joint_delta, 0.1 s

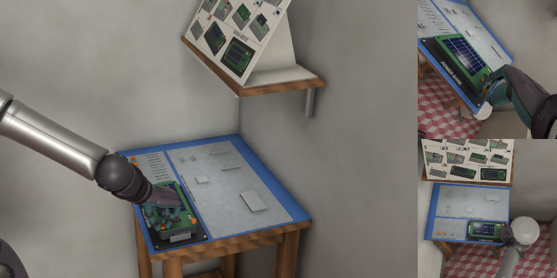R joints -41 9 -73 121 57 34 -74, 458 -121 52, 5 1 -100, 100 4 5, 6, tips 15 34 124, 24 55 126, 7 56 126, -10 42 57, -22 41 52. Torso joints 486. Base. Camera -9 -928 771, 53 71 -47, 80 -60 0

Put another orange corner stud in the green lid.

R500500500500500500500501t500498500i500501500m500501500r500500500l501500500 B500500500
